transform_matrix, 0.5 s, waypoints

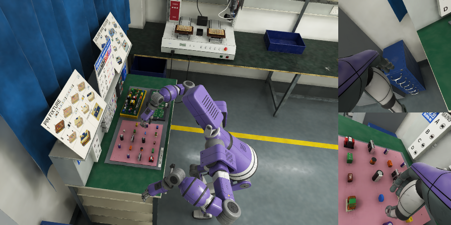R 535 -181 105, 2 -2 -100, 67 74 0, 31, tips 15 24 124, 24 70 125, 6 71 125, -10 41 66. L 420 380 197, 0 0 -100, -97 -26 0, 96, tips 15 12 123, 21 -106 124, 4 -106 125, -13 -107 122. Base. Camera 373 950 1480, 1 -68 -73, -100 -7 6
right matrix: -0.744 0.668 0.022 0.535 0.667 0.745 -0.016 -0.181 -0.027 0.003 -1.000 0.105; gripper: 0.031; thumb: 0.015 0.024 0.124; index: 0.024 0.070 0.125; middle: 0.006 0.071 0.125; ring: -0.010 0.041 0.066
left matrix: 0.259 -0.966 0.002 0.420 -0.966 -0.259 -0.002 0.380 0.003 -0.001 -1.000 0.197; gripper: 0.096; thumb: 0.015 0.012 0.123; index: 0.021 -0.106 0.124; middle: 0.004 -0.106 0.125; ring: -0.013 -0.107 0.122
base: 0.000 0.000 0.000

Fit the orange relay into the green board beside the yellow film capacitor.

right matrix: -0.268 0.963 0.004 0.588 0.963 0.268 -0.010 -0.102 -0.010 0.001 -1.000 0.095; middle: 0.006 0.070 0.125; ring: -0.010 0.040 0.066
left matrix: 0.258 -0.966 0.003 0.420 -0.966 -0.258 -0.003 0.380 0.004 -0.002 -1.000 0.197
